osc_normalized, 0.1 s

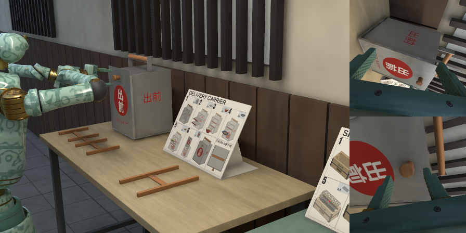R 602 -4 303, 99 1 -16, 16 -2 99, 55. L 539 234 257, 88 -37 -30, 28 -13 95, 110. Base. Camera -277 -2008 680, 51 82 -26, 84 -54 -3

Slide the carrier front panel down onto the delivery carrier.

[-0.072, -0.066, 0.014, 0.000, 0.000, 0.000, 0.00, 0.000, 0.000, 0.000, 0.000, 0.000, 0.000, -1.00, 0.000, 0.000, 0.000]
